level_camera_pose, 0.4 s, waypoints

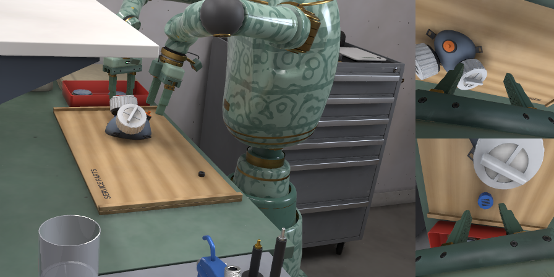R -208 492 1597, 0 100 1, -71 1 -70, 52. L -89 448 1398, -25 97 -8, 39 2 -92, 75. Base. Camera 570, 4 35 93, 99 -11 0
R448623649500600501429501430052 L478612599475597492539502408075 B500500500

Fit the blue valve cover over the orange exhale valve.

R448623649500600500427500432052 L479608580499600499539500408075
